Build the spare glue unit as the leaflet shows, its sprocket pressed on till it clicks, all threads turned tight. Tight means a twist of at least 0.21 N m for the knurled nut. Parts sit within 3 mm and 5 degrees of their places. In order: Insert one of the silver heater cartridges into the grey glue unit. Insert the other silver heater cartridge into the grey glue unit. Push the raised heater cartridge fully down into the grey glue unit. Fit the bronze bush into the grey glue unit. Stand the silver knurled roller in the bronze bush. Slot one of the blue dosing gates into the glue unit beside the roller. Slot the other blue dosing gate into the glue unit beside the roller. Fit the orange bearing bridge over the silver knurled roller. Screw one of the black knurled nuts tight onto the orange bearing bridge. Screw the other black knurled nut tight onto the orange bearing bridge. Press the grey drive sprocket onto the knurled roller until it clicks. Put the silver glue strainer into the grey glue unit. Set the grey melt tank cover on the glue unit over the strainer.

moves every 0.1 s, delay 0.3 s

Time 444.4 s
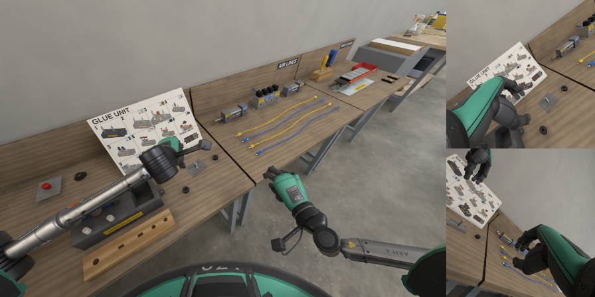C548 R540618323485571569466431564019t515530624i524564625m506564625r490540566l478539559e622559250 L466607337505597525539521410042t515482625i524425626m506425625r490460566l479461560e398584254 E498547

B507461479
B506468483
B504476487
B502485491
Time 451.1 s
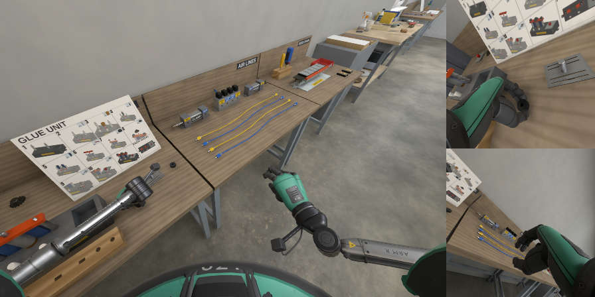C547 R540618323485571569466431564019t515530624i524564625m506564625r490540566l478539559e626559250 L415661320501600500596499473021t514473624i524438626m506435625r490460561l479460555e401589240 E498547

E605478
Lr499499499l500499499 E611477
E596480
E564487
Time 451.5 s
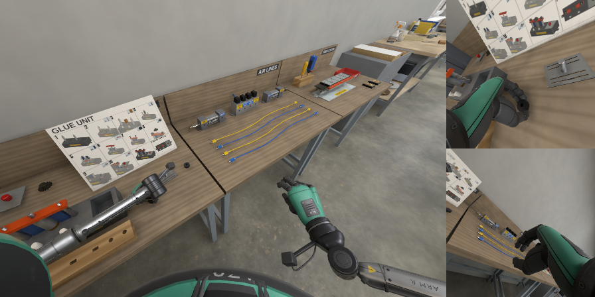C546 R554619316496571571477431568019t515530624i524564625m506564625r490540566l478539559e627559229 L430662333501600500591499458021t514473625i524438626m506436625r490459557l479460552e404590256 E508545

Lt503487497r500498499
hold
hold
hold
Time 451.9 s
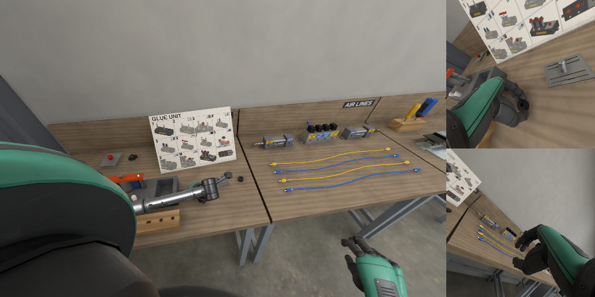C540 R585621286526571566507431572019t515530624i524564625m506564625r490540566l478539559e616561178 L479663353501600500565499424021t514473625i524438626m506435625r490459557l478459551e423592294 E532540

hold
hold
L499490500
L498478500
L491468500500498500500
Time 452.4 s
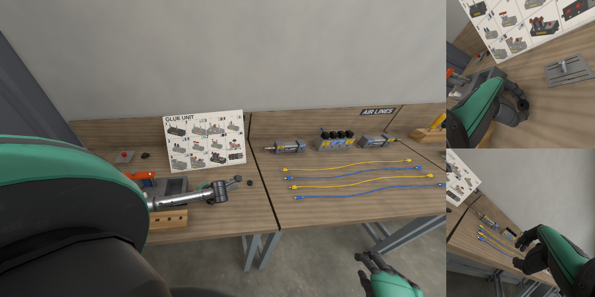C540 R587621282529571565510431571019t515530624i524564625m506564625r490540566l478539559e613561172 L485664354501600500562499421021t515473625i524437626m506436625r490457556l478459551e426592297 E534540

L483462501500496500500e482483507
L477459502499494501500t501485496i499509498m499505498e478478507
L472458502499493501500t501484496m499506498e476476505
L470457502500493500500e475473504
